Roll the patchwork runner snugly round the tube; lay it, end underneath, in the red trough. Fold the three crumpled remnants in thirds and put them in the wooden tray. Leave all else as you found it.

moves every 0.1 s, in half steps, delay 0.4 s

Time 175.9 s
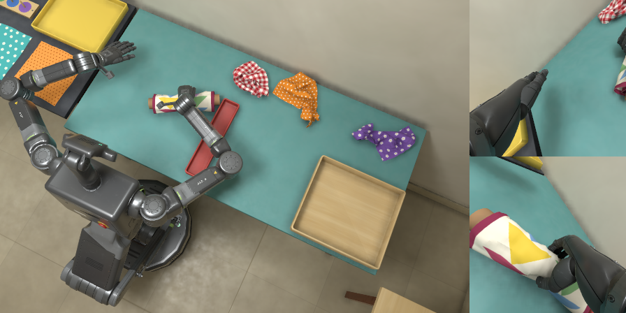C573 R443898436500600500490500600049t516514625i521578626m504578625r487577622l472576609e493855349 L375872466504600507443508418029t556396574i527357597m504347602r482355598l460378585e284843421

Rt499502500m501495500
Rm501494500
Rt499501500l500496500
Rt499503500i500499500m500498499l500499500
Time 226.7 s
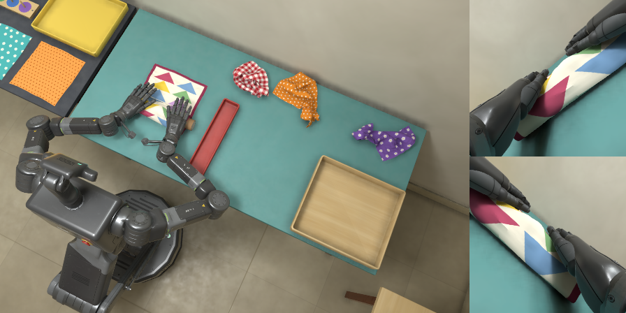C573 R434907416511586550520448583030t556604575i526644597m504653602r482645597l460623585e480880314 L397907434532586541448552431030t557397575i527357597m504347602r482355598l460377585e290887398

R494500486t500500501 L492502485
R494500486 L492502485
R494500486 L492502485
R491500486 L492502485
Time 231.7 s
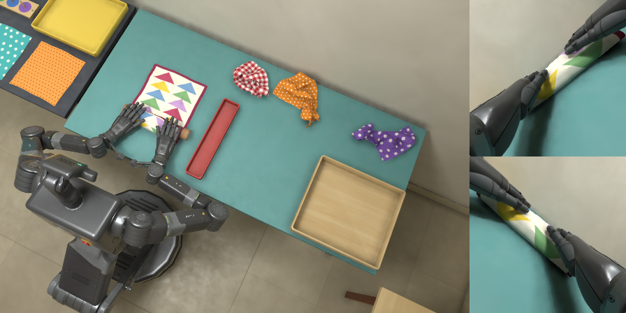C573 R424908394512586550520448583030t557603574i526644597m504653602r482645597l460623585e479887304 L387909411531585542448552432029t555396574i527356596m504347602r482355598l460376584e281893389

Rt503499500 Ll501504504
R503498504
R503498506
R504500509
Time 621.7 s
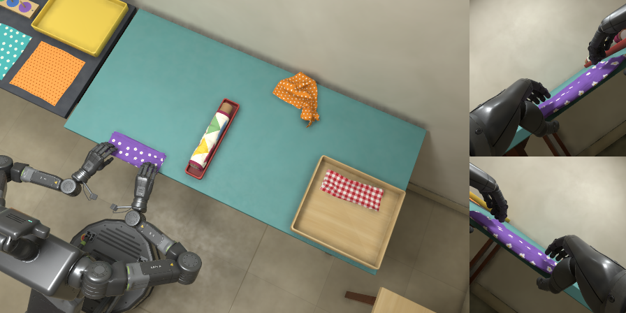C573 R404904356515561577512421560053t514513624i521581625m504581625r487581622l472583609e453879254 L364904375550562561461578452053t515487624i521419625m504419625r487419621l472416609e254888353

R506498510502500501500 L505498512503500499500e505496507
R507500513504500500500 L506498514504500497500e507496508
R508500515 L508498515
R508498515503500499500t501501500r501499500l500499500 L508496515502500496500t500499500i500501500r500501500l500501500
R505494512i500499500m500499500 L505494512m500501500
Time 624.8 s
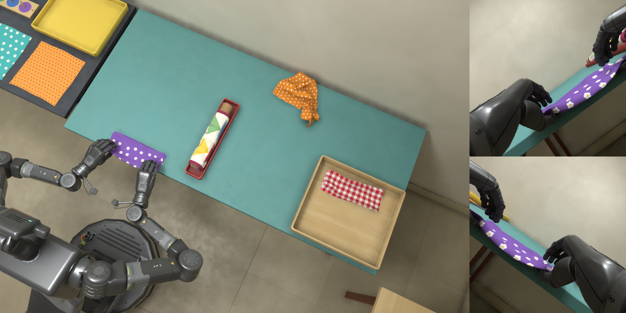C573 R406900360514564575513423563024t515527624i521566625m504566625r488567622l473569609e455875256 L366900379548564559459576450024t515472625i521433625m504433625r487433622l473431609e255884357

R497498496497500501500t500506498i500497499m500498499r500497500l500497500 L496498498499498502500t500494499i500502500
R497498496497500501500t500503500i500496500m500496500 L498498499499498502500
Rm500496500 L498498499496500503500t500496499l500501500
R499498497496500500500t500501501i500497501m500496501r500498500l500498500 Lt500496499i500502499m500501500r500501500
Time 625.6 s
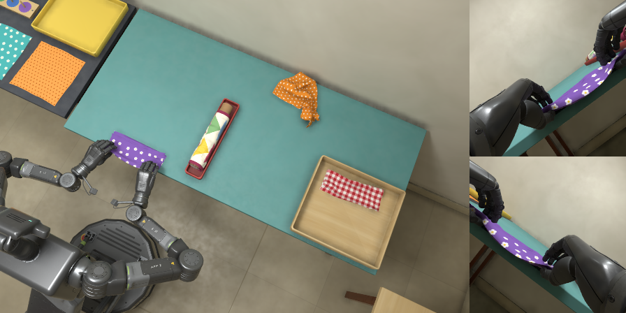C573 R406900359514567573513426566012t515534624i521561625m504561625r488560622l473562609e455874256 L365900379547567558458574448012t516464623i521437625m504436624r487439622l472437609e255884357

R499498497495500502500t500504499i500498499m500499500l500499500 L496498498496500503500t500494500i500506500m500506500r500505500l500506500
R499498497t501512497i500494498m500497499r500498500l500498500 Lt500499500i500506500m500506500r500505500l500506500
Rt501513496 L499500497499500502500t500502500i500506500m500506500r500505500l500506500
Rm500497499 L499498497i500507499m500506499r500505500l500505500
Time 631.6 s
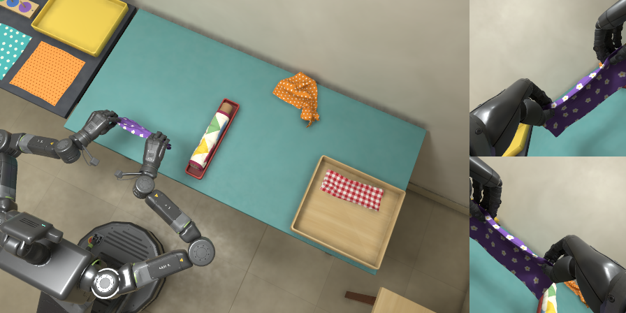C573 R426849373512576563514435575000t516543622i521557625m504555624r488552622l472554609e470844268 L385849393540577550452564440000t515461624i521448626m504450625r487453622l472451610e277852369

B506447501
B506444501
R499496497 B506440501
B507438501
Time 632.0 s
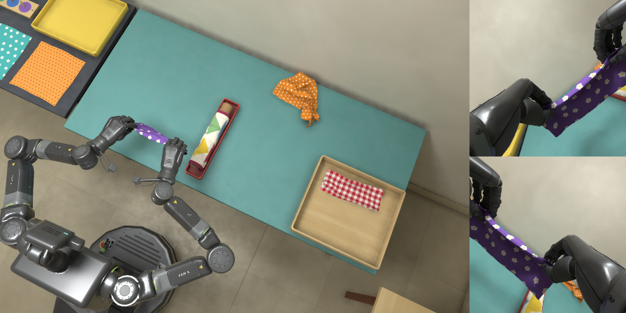C573 R444849367512576563514435575000t516543622i521557625m504555624r488552622l472554609e486844262 L402849387540577550452564440000t515461624i521448626m504450625r487453622l472451610e294852363

B507434500
B507433501
B508431501
B508431501
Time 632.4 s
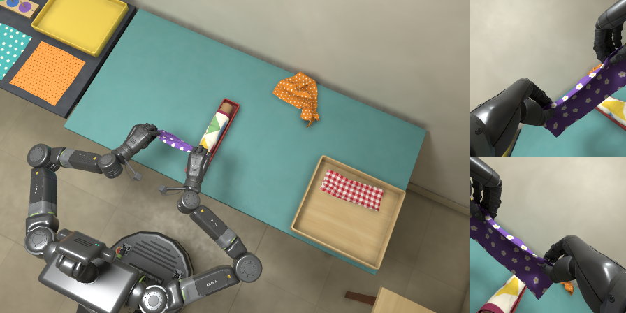C573 R467849359512576563514436575000t516543622i521557625m504555624r488552622l472554609e509844254 L426849378540577550452564440000t515461624i521448626m504450625r487453622l472451610e317852355

B508430501
B508429501
B508427501
B508428501
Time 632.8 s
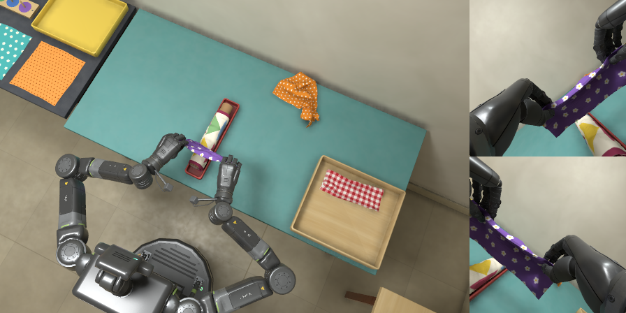C573 R496849349512576563514435575000t516543622i521557625m504555624r488552622l472554609e537844245 L454849369540577550452564440000t515461624i521448626m504450625r487453622l472451610e344852345

B508428501
B508428501
B507430501
B507434501
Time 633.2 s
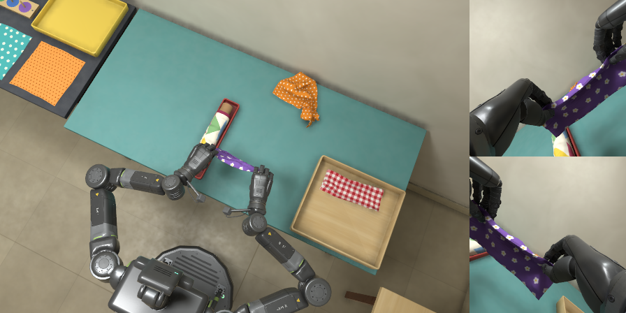C573 R525849339511576563513435575000t516543622i521557625m504555624r488552622l472554609e567844235 L483849359540577551452564440000t515461624i521448626m504450625r487453622l472451610e374852335

B507435501
B507437501
B507439501
B507442500
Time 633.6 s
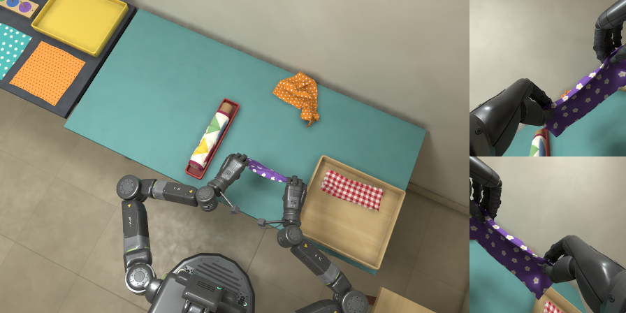C573 R554850329511576564513435575000t516543622i521557625m504555624r488552622l472554609e596844226 L513849349539577551453564440000t515461624i521448626m504450625r487453622l472451610e403852324

B506445500
B505450501
R494496499498500499500 B505453501
B505457501
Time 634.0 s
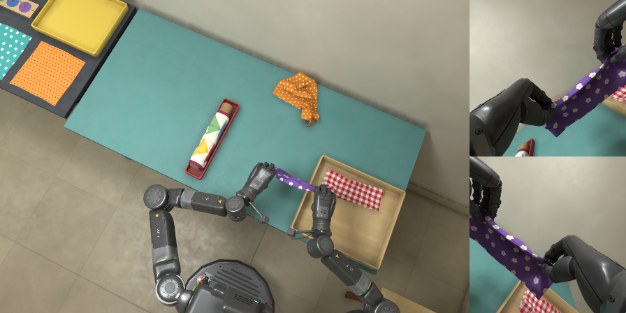C573 R579849321511576564513435575000t516543622i521557625m504555624r488552622l472554609e622844217 L538849340539577551453564440000t515461624i521448626m504450625r487453622l472451610e429852315

B504461500
B504467500
B503472500
B503476501
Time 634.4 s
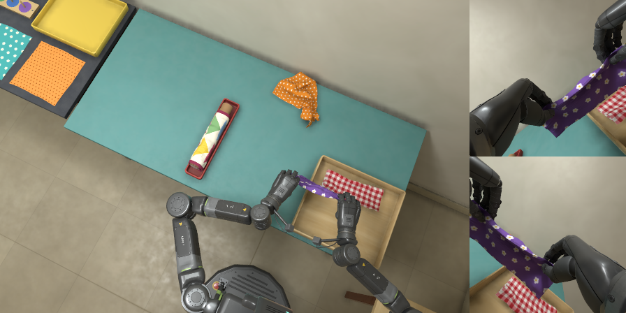C573 R600849314511577563513436576000t516543622i521557625m504555624r488552622l472554609e644843211 L558849333539577551453564439000t515461624i521448626m504450625r487453622l472451610e450852308

B502482501
B501487500
B501492500
hold
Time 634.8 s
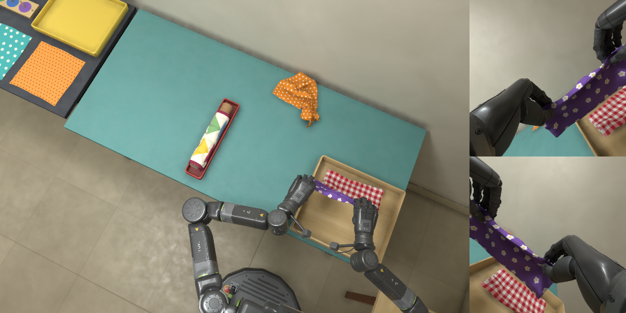C573 R613849310511577563513436576000t516543622i521557625m504555624r488552622l472554609e658843206 L571849329539577551453564439000t515461624i521448626m504450625r487453622l472451610e464852303

hold
hold
hold
hold
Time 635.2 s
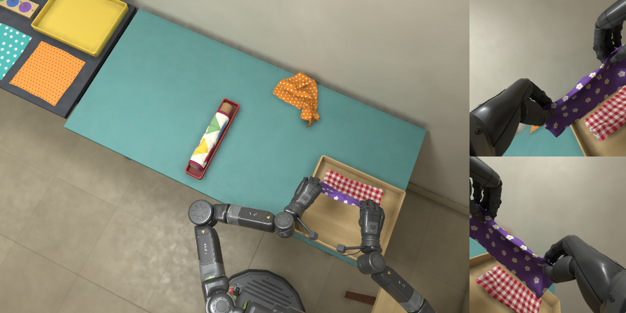C573 R618849309511577563513436576000t516543622i521557625m504555624r488552622l472554609e664843204 L576849328539577551453564439000t515461624i521448626m504450625r487453622l472451610e470852301

hold
hold
hold
hold
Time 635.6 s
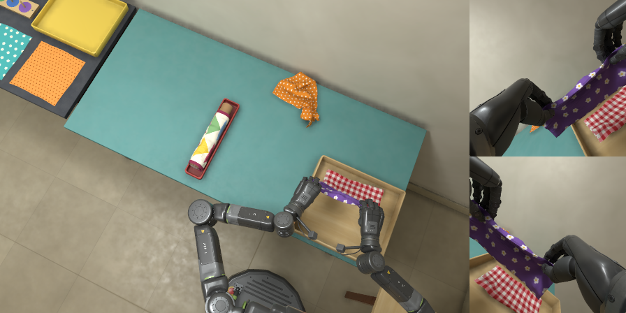C573 R617849309511577563512436576000t516543622i521557625m504555624r488552622l472554609e664843204 L575849328539577551453564439000t515461624i521448626m504450625r487453622l472451610e470852301

R509502496 L509502496
R522508493502500501500 L520508493501502498500
R537516490 L533516488
R547520489504502500500 L543520487502502496500
R550522488 L549522485502502496500
R550524488504500500500 L549524485502504496500
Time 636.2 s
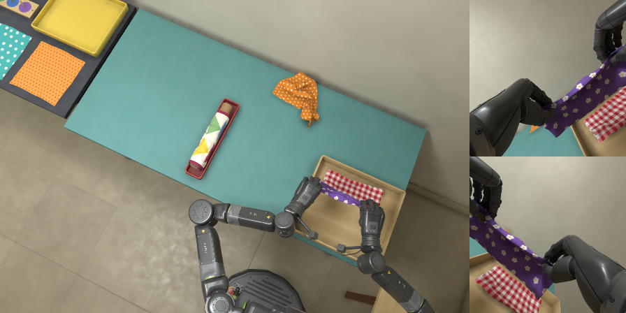C573 R619850309511577563513436576000t516543622i521557625m504555624r488552622l472554609e664843204 L577850328539577551453564439000t515461624i521448626m504450625r487453622l472451610e471852301

R549526490504500502500 L546526486e538516500
R544530490504500502500 L541530488502502496500
R535534494 L532534492
R524540497e501512482 L522542496
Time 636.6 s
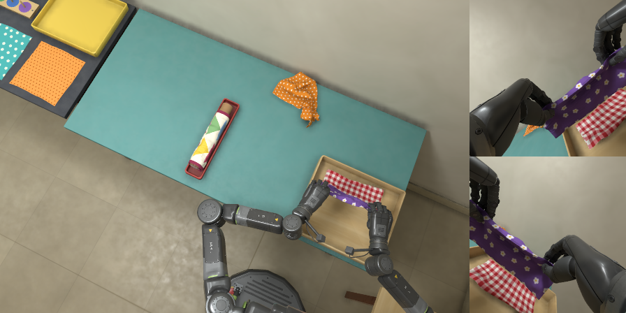C573 R628854307511576565513434574000t516543622i521557625m504555624r488552622l472554609e667846196 L586854325541575551453566441000t515461624i521448626m504450625r487453622l472451610e478856302

R515546501 L515546501
R512550504 L512548502
R510550503 L509550500
R508548502 L508548502e502524492
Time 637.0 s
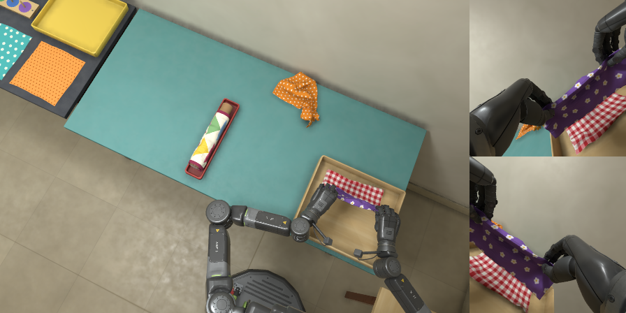C573 R636861306510574566514433573000t516543622i521557625m504555624r488552622l472554609e668850188 L594861324543574551454567442000t515461624i521448626m504450625r487453622l472451610e485860301

R506544501 L504544500500502500500e501518494
R503540499497502501500 L503540499499500502500
R497536496496502500500 L497536496496500503500
R497530494496500500500 L497532494495500504500
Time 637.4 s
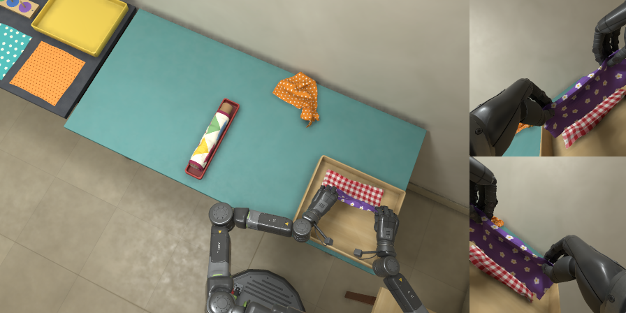C573 R639871306510574566514433573000t516543622i521557625m504555624r488552622l472554609e668853187 L597871324543574551454567442000t515461624i521448626m504450625r487453622l472451610e487866300

R494526490493500501500 L494528490493500505500
R493522487489500503500 L493524487492500507500
R490520485485500503500 L491520484489500508500
R491518484485500503500 L490518481488500510500
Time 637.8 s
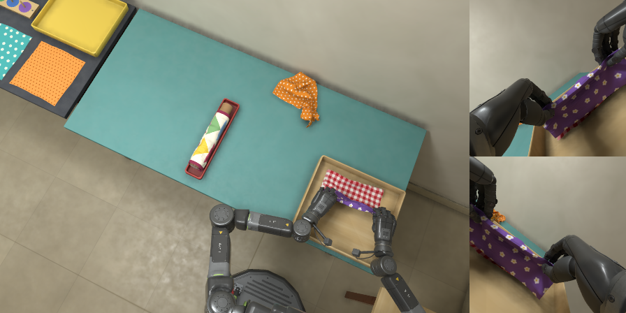C573 R640879306511576565515435574000t516543622i521557625m504555624r488552622l472554609e667857186 L597879324542576550452565441000t515461624i521448626m504450625r487453622l472451610e487869298

R489516483485500503500e504482502 L490516481488500510500
R490516481483500502500 L490516481487500511500
R490516481483500502500 L489516483487500511500e503488504
R489518483483500502500 L489516483487500511500
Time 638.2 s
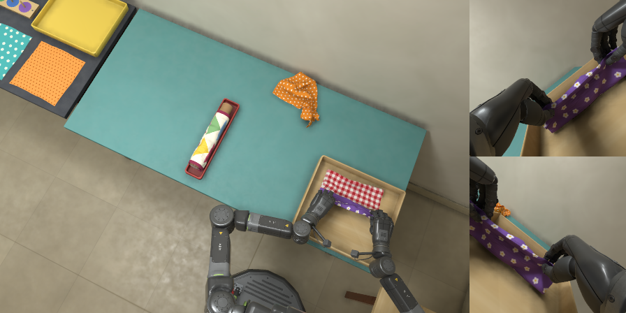C573 R639885304509581558516441579000t516543622i521557625m504555624r488552622l472554609e667857186 L596885321539581545449559437000t515461624i521448626m504450625r487453622l472451610e487871298

R491518484483500502500 L491516484487500511500
R491516484482500504500 L492518482484500512500
R491514484482500504500 L492516485485500510500
R490516485485500503500 L490516488488500510500
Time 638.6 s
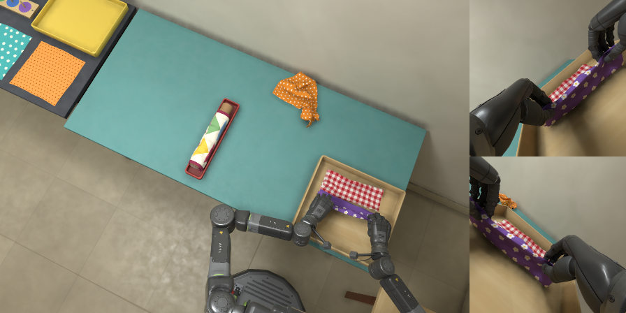C573 R637889300508587549517450585000t516543622i521557625m504555624r488552622l472554609e668854186 L594889317532587538445550433000t515461624i521448626m504450625r487453622l472451610e487870298

R490514488486498501500 L492516489491500509500
R493514492487500502500 L494514490491500509500
R495510493487500502500 L495512493491500509500
R495510493490500502500 L495510493492500507500
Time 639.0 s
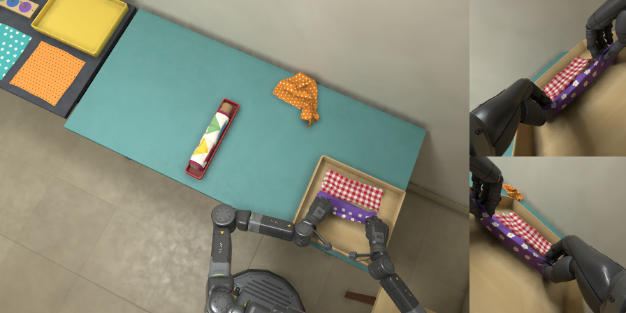C573 R636893296505592538518461590000t516543622i521557625m504555624r488552622l472554609e668853186 L593893314526592529442539428000t515461624i521448626m504450625r487453622l472451610e488869298

R496506495493500501500 L497506494494500503500
R496506495496500500500 L496504495495500502500
L496502498
hold
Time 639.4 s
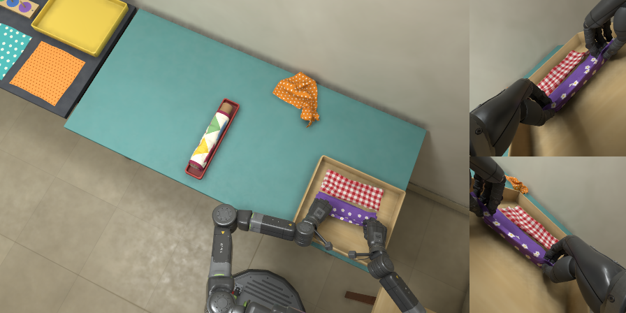C573 R635896294504595530518470594000t516543622i521557625m504555624r488552622l472554609e668852188 L592896312520595523440531426000t515461624i521448626m504450625r487453622l472451610e490869298

hold
hold
hold
hold
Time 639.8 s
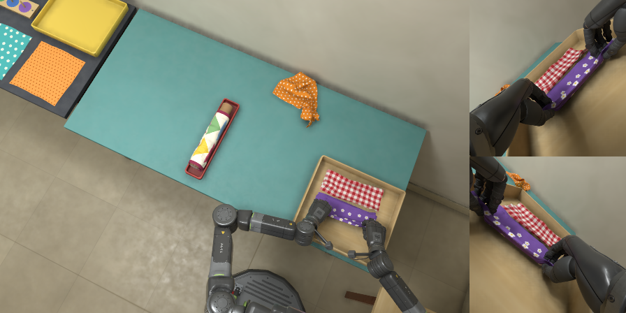C573 R634897294504596528518472594000t516543622i521557625m504555624r488552622l472554609e668852188 L592897311519596520440528425000t515461624i521448626m504450625r487453622l472451610e490869298

L496498500
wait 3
R499498502 L497498501503500499500
R501498503504500500500 L499498502504500497500
R502498505507500499500 L500498504506500497500
R501498507510500498500 L501498507507500495500
R502498510511500497500 L502498508508500493500
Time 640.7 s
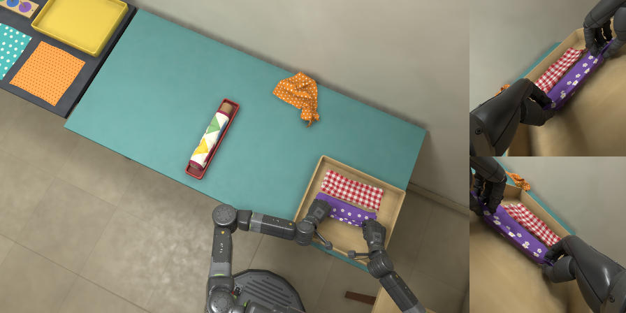C573 R634897294504596528518472594000t516543622i521557625m504555624r488552622l472554609e668852188 L591897311519596520440528425000t515461624i521448626m504450625r487453622l472451610e490869298

R502498510511500497500 L502498510508500493500
R502498510511500497500 L502498510508500493500
R500498509510500498500 L502498508508500493500e494502499
R501498507510500498500 L502500508508500493500
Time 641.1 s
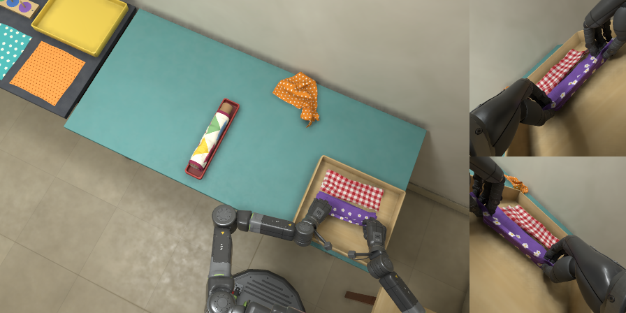C573 R635897295504594533518467593000t516543622i521557625m504555624r488552622l472554609e668853188 L592897313521595524440532427000t515461624i521448626m504450625r487453622l472451610e489870298

R501498507510500498500 L501498507508500493500
R500500504 L500500504
R500498504505502498500 L500498504504500497500
hold
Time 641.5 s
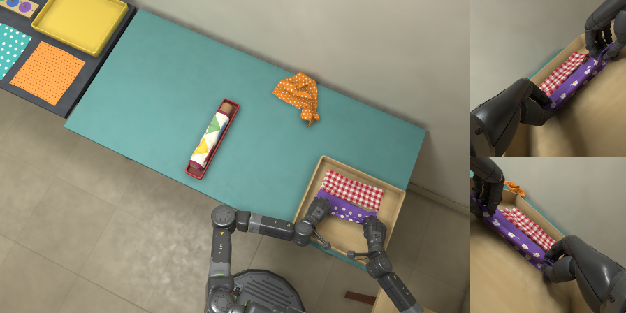C573 R636897298505592539517461590000t516543622i521557625m504555624r488552622l472554609e667855188 L593897315526592530442539429000t515461624i521448626m504450625r487453622l472451610e488871297

hold
hold
hold
hold
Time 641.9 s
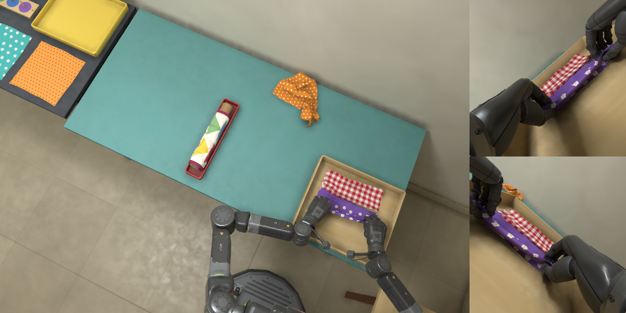C573 R636898299507590543517456588000t516543622i521557625m504555624r488552622l472554609e667856187 L594897316528590533443543430000t515461624i521448626m504450625r487453622l472451610e488872297

hold
R496498498
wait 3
R496496498496498500500 L496498498497500501500t502486495i499509496m500502498l500499500
R496496498493498501500 L495496497496500503500t501492497i499504498m500499499r500496500l500496500
R496494498490500502500t500504499i500495499m500499500r500501500l500501500 L495496497492500507500t500501499i500497499m500494500r500492500l500492500
R497496496485500503500t500496501i500501500m500503501r500506500l500506500 L494496494489500508500t500502501m500495501r500492500l500494500
R498496495483500502500t499491502i500503501m500505501r500508500l500508500 L494496494486500509500t500507501i500492500m500491501r500492500l500490500
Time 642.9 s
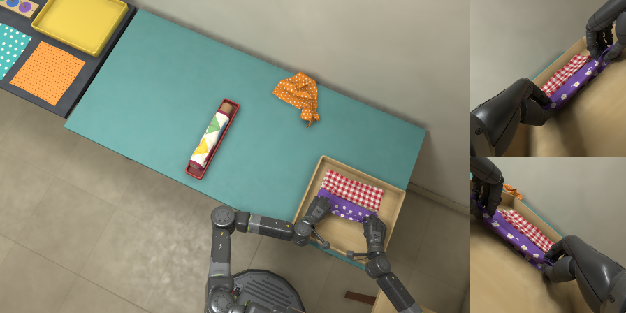C573 R636898299507590543518456588000t516543622i521557625m504555624r488552622l472554609e667857187 L594897316528590533443543430000t515461624i521448626m504450625r487453622l472451610e488872297

R498496495485500503500e501476514 L494498494488500510500t500505500i500495500m500496500l500494500
R497494496485500503500t500491501i500506500m500505500r500506500l500506500 L494496494487500511500t500506500i500493500m500494500r500493500l500493500
R497494496485498503500t500497500i500502500m500502500r500502500l500502500 L495496493488500510500t500502500i500498500m500499500r500497500l501498500
R495494493487498502500t500494500i500506500m500506500r500506500l500506500 L495494493489502508500t500506500i500494500m500494500r500493500l501493500
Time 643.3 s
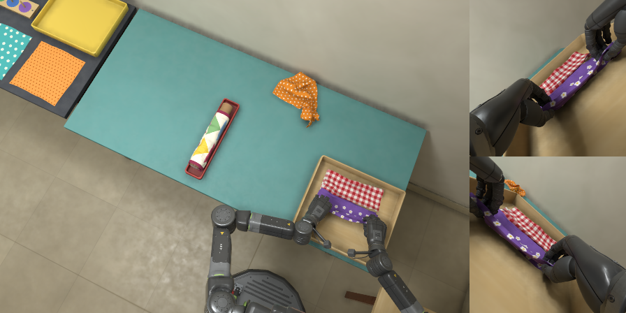C573 R636897298505593535518464592001t515541623i521557625m504557625r488556622l473558609e667855189 L593897315524593527442536428002t515462624i521445625m504444625r487445622l472444609e488871298

R496494491488500501500t500498500i500502500m500502500r500502500l500502500 L493494492492500507500t500502500i500498500m500498500r500497500l500497500
R495494493490500502500t500493500i500507500m500507500r500507500l500507500 L492492494493500505500t500507500i500493500m500493500r500493500l500493500
R497494494490500502500t500498500i500502500m500502500r500502500l500502500 L493494492493500505500t501502500i500498500m500498500r500498500l500498500
R498494492490500502500t500493500i500507500m500507500r500507500l500506500 L494494494493500505500t501507500i500493500m500493500r500493500l500493500
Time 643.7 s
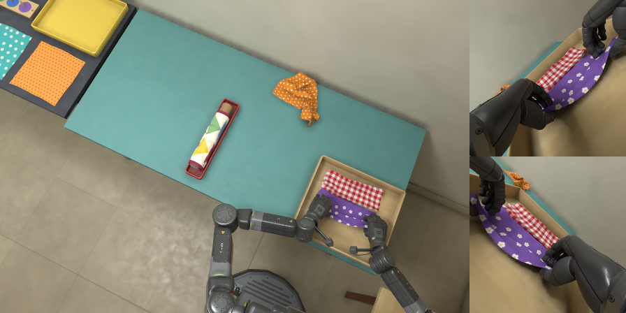C573 R636897297503597526518474595015t515532624i521562625m504562625r488562622l472564610e667850191 L592897314518597519439526425014t515468624i521438625m504439625r487438622l472437610e490868299

R496492491492500502500t500498500i500502500m500502500r500502500l500502500 L494494494493500505500t500502500i500498500m500498500r500498500l500498500e506486506
R497492494492500502500t500493500i500507500m500506500r500506500l500507500 L494494494493500505500t500507500i500494500m500493500r500494500l500494500
R497494494493500501500t500498500i500502500m500502500r500502500l500502500 L494496494494500506500t500502500i500498500m500498500r500498500l500498500
R496494495496500500500t500494500i500505500m500505500r500505500l500505500 L496496495t500506500i500494500m500494500r500495500l500494500
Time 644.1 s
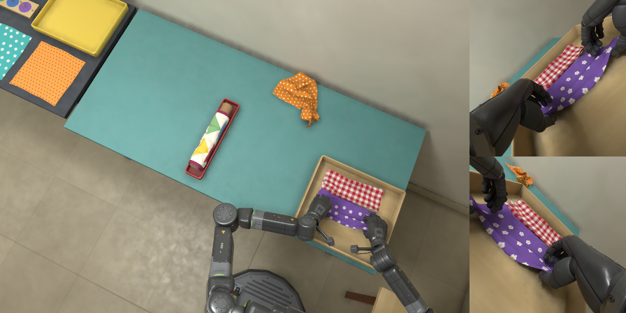C573 R635897295502598519518481597026t515527624i521567625m504567625r488568622l472570610e667849192 L591897313514598514438519424025t515473624i521433625m504433625r487432622l473430610e491867299

R497496496496500500500m500504500 L495496497496500503500i500496500r500496500
Lm500497500
hold
hold
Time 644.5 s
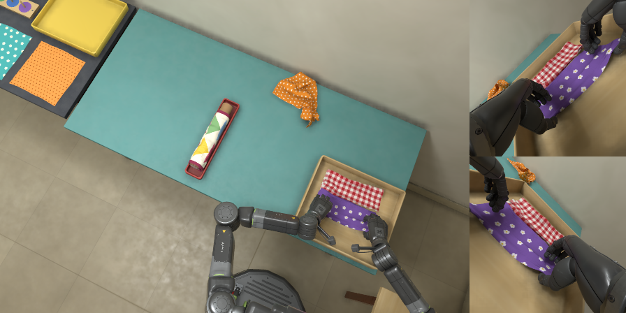C573 R635896294501599513518487597037t515521624i521573626m504573625r488573622l472575610e667847193 L590896311510599509438514423036t515479624i521427625m504427625r487427622l472425610e492865300

L498498499
R496496498
R496490498 L498490499
R496482500503502499500 L496482500503500499500
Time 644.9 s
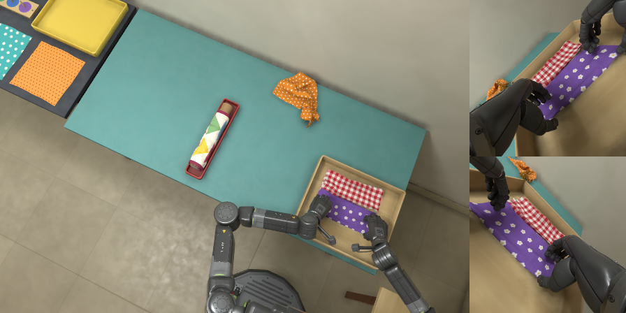C573 R635896293501599512518488598044t514517624i521576626m504577625r488576622l472578610e667847194 L590896311509599508438512423044t515482624i521424625m504424625r487423622l472421610e492864300

R496472500 L496470500
R496466500503502499500 L495466502504498497500
R495460502503502499500 L494460503
R494458503504502500500 L491460504504498497500
R493456505505502498500 L488456510504498497500
R492456507505502498500 L486456513504498497500
